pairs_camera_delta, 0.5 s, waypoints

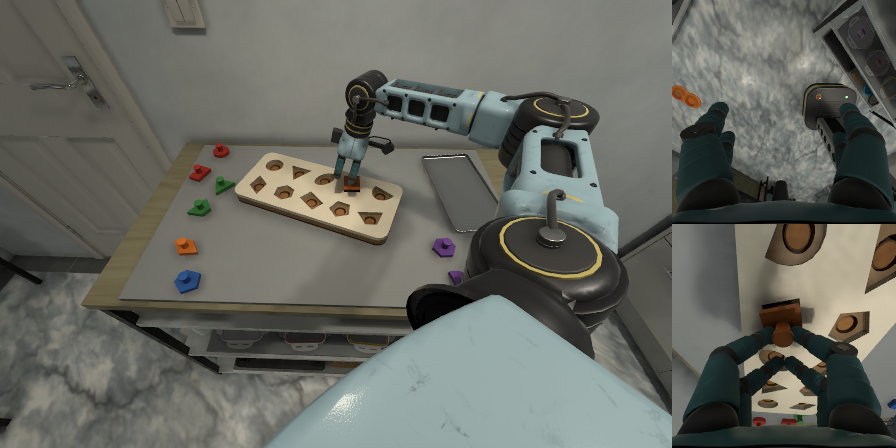R 24 -128 699, -17 59 79, -21 76 -61, 12, tips 18 -15 131, 19 13 131, -19 8 129, -19 -8 129. L -533 283 154, 0 63 78, 73 -53 43, 112, tips 19 66 131, 19 -66 131, -19 -66 131, -19 66 131. Base. Head -43 51. Camera 545, 0 -63 -78

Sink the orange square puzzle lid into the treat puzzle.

R: position x=+2 y=+10 z=+11 grip=-12 thumb thumb_x=+0 thumb_y=+5 thumb_z=-2 index index_x=+0 index_y=-8 index_z=-3 middle middle_x=+0 middle_y=-1 middle_z=+0 ring ring_x=+0 ring_y=+1 ring_z=+0 | L: position x=+0 y=+0 z=+0 rotation rx=+0.1 ry=+0.0 rz=+0.0 | base forward=+0 left=+0 turn_left=+0.0
